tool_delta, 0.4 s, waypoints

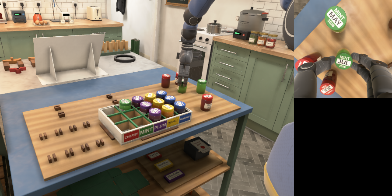R 222 444 1177, -1 100 0, -20 0 -98, 42, tips 0 -32 177, 15 33 178, -15 32 178. Base. Camera 525, 2 43 90, 100 -5 0

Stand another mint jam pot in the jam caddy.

R500500490500500500483t500522492i500481495m500482495 B500500500
